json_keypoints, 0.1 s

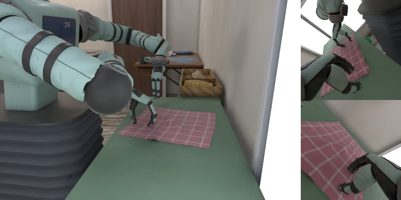R 358 -2 20, 1 0 -100, 99 -15 1, 39, tips 13 12 105, 18 64 105, 3 64 105. L 374 205 54, 0 5 -100, -10 99 5, 32, tips 13 -17 104, 17 -62 105, 4 -62 105. Base. Camera 489 -668 297, -15 95 -29, 99 15 -1
{"right": {"points": [356.4, -2.4, 140.0, 328.6, 1.8, 19.6, 387.1, -6.8, 20.3], "thumb": [13.1, 12.3, 105.1], "index": [17.8, 64.1, 105.4], "middle": [3.4, 64.1, 105.2]}, "left": {"points": [374.6, 198.8, 173.5, 371.4, 231.0, 55.0, 376.8, 179.0, 52.3], "thumb": [12.6, -16.8, 104.0], "index": [17.5, -61.8, 105.2], "middle": [3.6, -61.8, 104.8]}, "base": [0.0, 0.0, 0.000]}

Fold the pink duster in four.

{"right": {"points": [360.4, -6.2, 149.4, 332.9, -1.8, 29.1, 390.7, -10.9, 29.7], "thumb": [13.0, 13.1, 104.5], "index": [17.7, 64.5, 105.4], "middle": [3.4, 64.2, 105.2]}, "left": {"points": [385.2, 195.0, 178.0, 377.3, 225.8, 59.0, 391.1, 172.1, 57.1], "thumb": [12.6, -14.8, 104.0], "index": [17.5, -63.8, 105.2], "middle": [3.6, -63.8, 104.8]}, "base": [0.0, -0.1, 0.000]}
